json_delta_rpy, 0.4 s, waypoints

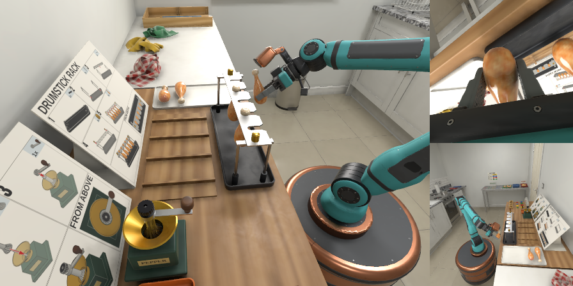R 372 -295 938, 72 -21 -66, 47 85 24, 44. Camera 798 410 1394, -25 -71 -65, -95 33 1

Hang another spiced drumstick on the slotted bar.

{"arm": {"position": {"x": 66.9, "y": 23.2, "z": 6.3}, "rotation": {"roll": -20.5, "pitch": -9.9, "yaw": 16.5}, "grip": 0.33}}
